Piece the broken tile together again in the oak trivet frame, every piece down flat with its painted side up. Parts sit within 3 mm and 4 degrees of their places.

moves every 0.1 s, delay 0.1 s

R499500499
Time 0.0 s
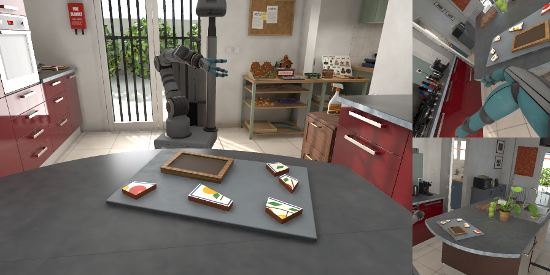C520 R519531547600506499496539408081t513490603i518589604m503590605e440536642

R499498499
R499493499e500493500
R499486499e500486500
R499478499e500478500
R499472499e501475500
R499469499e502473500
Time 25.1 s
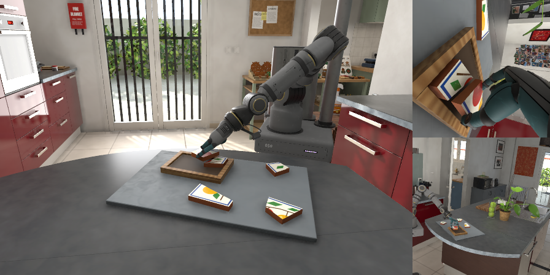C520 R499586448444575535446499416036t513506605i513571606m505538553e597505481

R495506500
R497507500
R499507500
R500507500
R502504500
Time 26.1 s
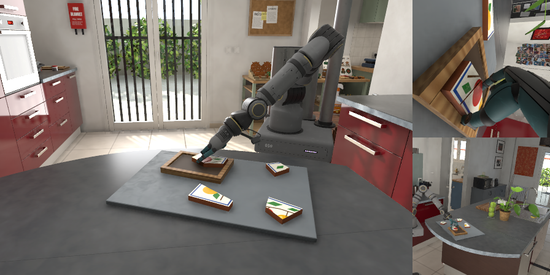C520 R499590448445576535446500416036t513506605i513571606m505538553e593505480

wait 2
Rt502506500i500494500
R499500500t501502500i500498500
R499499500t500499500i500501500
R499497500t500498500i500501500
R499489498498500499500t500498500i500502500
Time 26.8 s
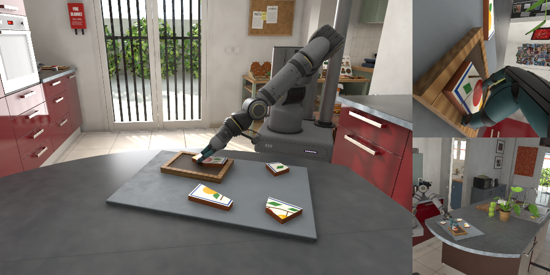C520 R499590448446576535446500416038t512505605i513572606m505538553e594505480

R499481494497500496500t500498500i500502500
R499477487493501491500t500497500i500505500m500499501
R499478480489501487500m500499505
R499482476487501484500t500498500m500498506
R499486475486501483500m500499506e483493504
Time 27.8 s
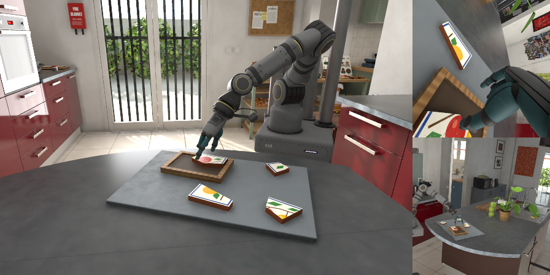C520 R500579433477597511443496418044t512501605i513578606m505537562e586502483

R498498475485502482500
R499500475485501482500
R499501474486501483500
R499502475486501483500
R499503475486501482500
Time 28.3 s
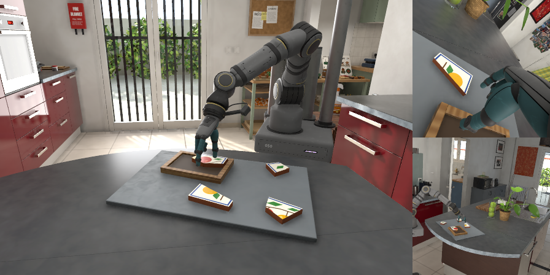C520 R500579421504599490439495421044t512501605i513578606m505536562e576503481

R499504475485501482500
R499506475485501482500
R499509475485502482500
R499512475486502483500
R499516475486501483500e477525489
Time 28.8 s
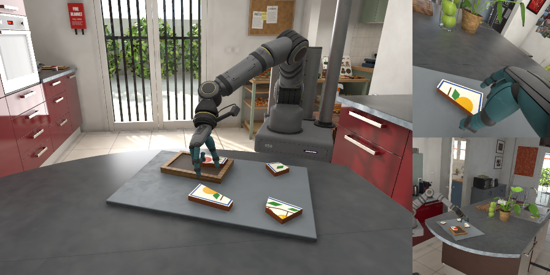C520 R501581409530590469437495423044t512501605i513578606m505536562e565509478

R499520476487501484500
R499521482489501487500
R500519489493501492500
R500512496
R500506499
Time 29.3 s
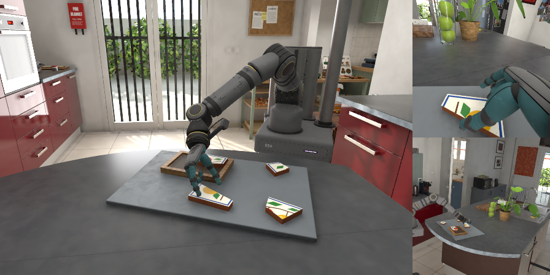C520 R501589399548575454434496425044t512501605i513578606m505536562e556519474

hold
hold
hold
R501504500
R502509500
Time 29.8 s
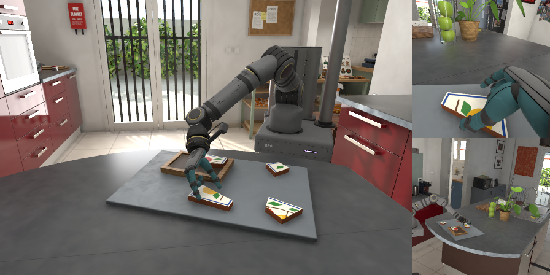C520 R501590399548574453434495425044t512501605i513578606m505536562e555520474

R502511500
R500508500
R500504500
hold
hold
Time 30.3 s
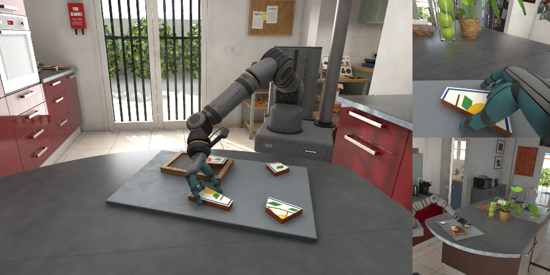C520 R502594399548574453434495425044t512501605i513578606m505536562e554522473

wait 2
R499500500
Rt501504500i500495500
Rt501509500i500490500
Rt500510500i500489500
Rt500509500i500491500
Rt500507500i500496500
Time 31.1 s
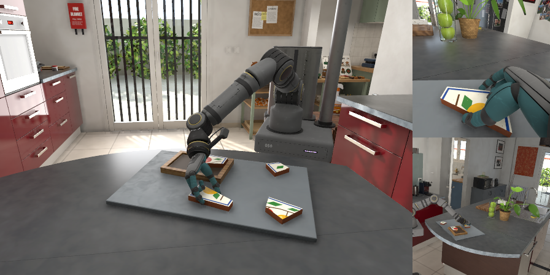C520 R502594399548574453434495425031t513509605i513568606m505536562e554522473

Rt500498500
Rt500502500i500494499m500500499
Rt500506499i501490498m500500497
R500495502500501499500i500492499
R498486506500504499500t501510499i501491499m500500497
R496478512500509500500t501511499i501491499m500500497
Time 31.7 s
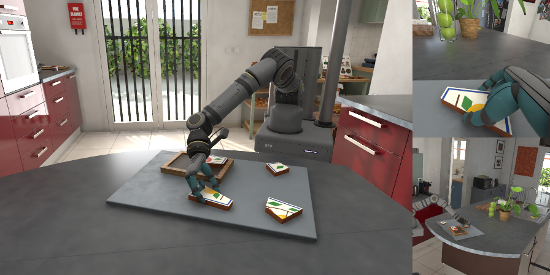C520 R502594399548574453434496425029t513509605i513565605m505536560e554522473

R493475520500515500500t501511499i501490499
R491478525500520500500m500500497
R490483528500522500500
R490487528501522500500
R491490528501522500500m500500498e519480512
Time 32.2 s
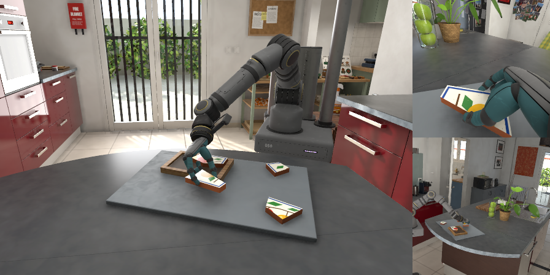C520 R499585407536574443419495442028t513510605i513565605m505536555e561510478

R491492528501522500500
R491494528500523500500
R490495528500523500500m500501499
R490496528500522500500
R490497527501522500500
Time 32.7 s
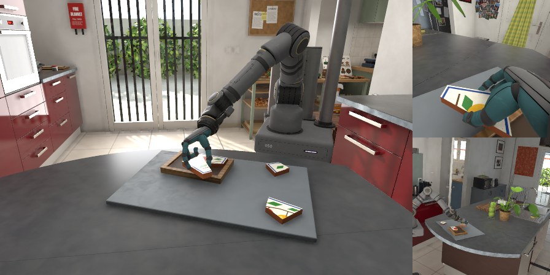C520 R494581419515574435404496473029t513510605i513565605m506537553e568503484

R491498527501522500500
R491499527501523500500
R491499527500522500500
R491500527500522500500e526509486
R490500526500522500500e527513483
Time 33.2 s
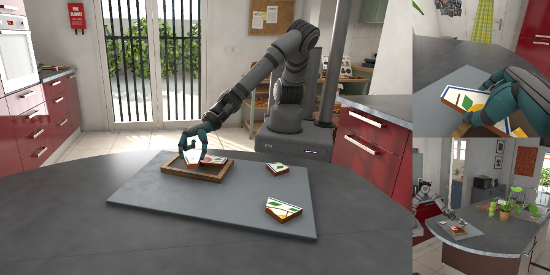C520 R489581431493575434400496506029t513510605i513565605m505537553e577501484

R490501526500523500500
R490502525500523501500
R491504526500523501500
R491506526501522500500
R491508523501520500500
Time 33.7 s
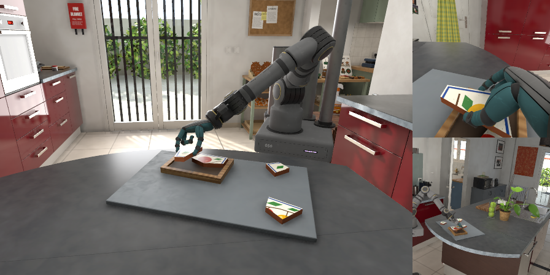C520 R484581443471574440408496540029t513510604i513565605m505537553e587507477

R492511519500516500500
R495511512500511500500
R497507507500506500500
hold
hold
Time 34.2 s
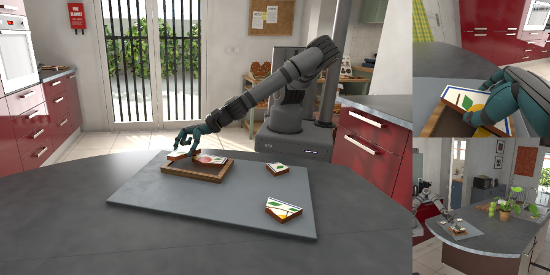C520 R481586450458574448419496559029t513510604i513565605m505537553e589513472

hold
R498502498505500497500
R497504498508499495500
R496506498507499496500
R498507499
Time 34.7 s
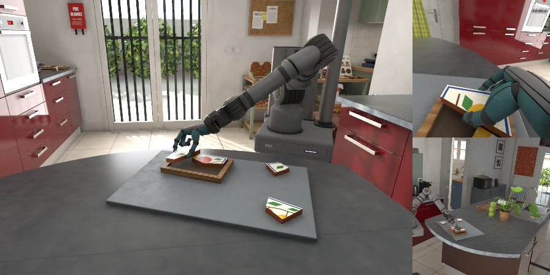C520 R480587450461579453419495559029t513510604i513565605m505537553e587512473

R501506499
R502503499
R502501500
R502501500
R501502500
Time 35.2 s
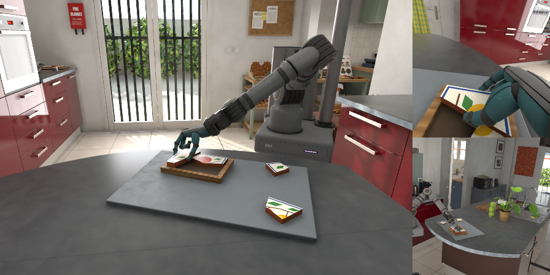C520 R481589450461580454419495558029t513510604i513565605m505537553e586512472

R501503500e498499501
R500503500e497498501
R500502500e497499501
R499502500e499501499
R500502500
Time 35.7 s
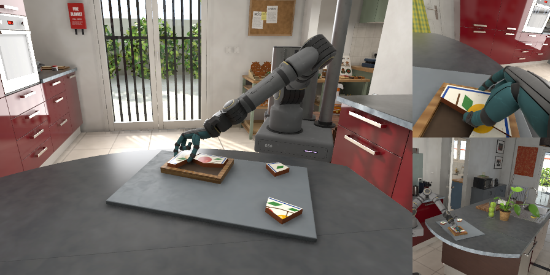C520 R481590450461580454419495558029t513510604i513565605m505537553e585512472

hold
hold
hold
R499501500t500505500i500495500
Rt500499500i499500500
R499500500i500501500
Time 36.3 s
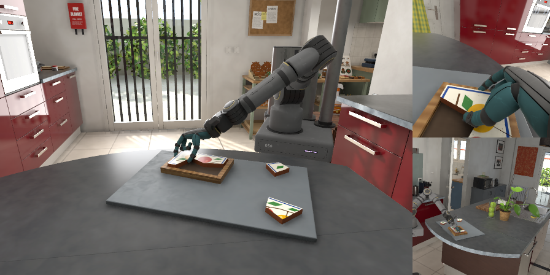C520 R481590450461580454419494558029t513510605i513565606m505537553e585513472

R500498500t500499500i500502500
R503490500502499499500t500499500i500503500
R507481499505498499500t500498500i500503500
R517477497510495498500t500493500i500509500m500499503
R526478494516492497500t500490500i500512500m500499506
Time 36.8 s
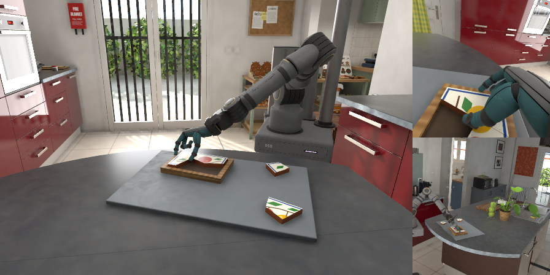C520 R482588450462581455418494558033t512507605i513568606m505537553e585509475

R533483493519490497500t500494500m500499506
R535486492521489497500m500500505
R535490493521489497500m500500504
R535492492521489497500
R535495493521489497500
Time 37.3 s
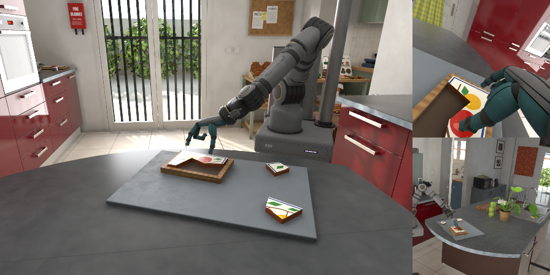C520 R496580448471592474411483542047t512499605i513580606m505536561e588498487

R536496492521489497500
R536497492521489497500
R536498492521489497500
R535499492521490497500
R536500492521490496500
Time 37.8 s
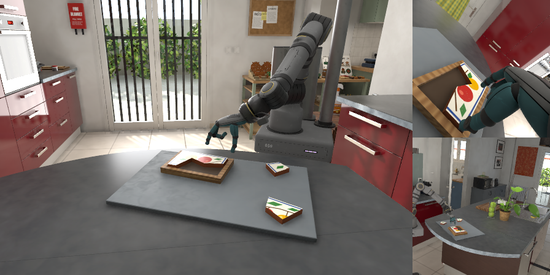C520 R512579445477597500405477520046t512499605i513580606m505536562e589495493

R536501492521490496500
R536502492520489496500e510504495
R535503493520489497500
R536504492520489497500
R536505493521489497500
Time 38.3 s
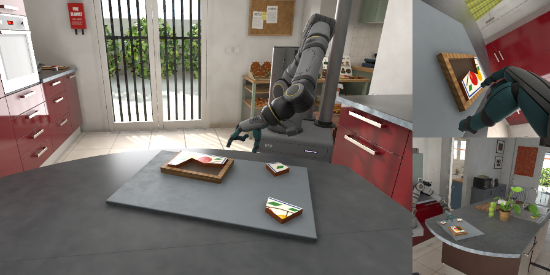C520 R528579443479594527402479497046t512499605i513580606m505536562e592496492

R536507492521490497500
R536509493521490497500
R536511493521490497500
R535515493521489497500
R533519494519490497500e515519484
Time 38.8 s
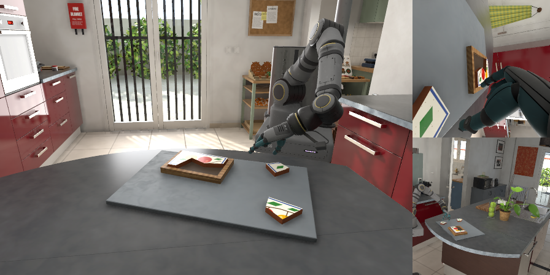C520 R545582440476582552404487476046t512499605i513580606m505536562e597500487

R525521495514493497500
R516519497509495498500
R507512499
R502506500
hold
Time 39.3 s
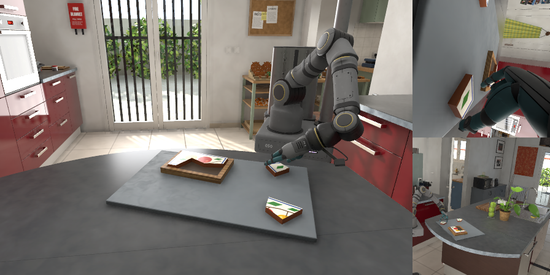C520 R555590439472571565407496464046t512499605i513580606m505536562e602507481

hold
hold
R499505501
R499509501500501500500
R499511501
R499508500
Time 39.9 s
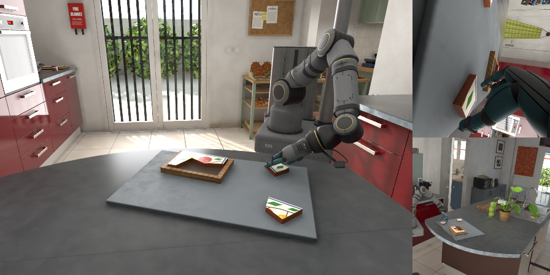C520 R555591439472571565407496464046t512499605i513580606m505536562e602508480

R499505500500500500500
hold
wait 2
Rt500502500i500498500
R499499500t500508500i500493500
Rt500511500i500489500
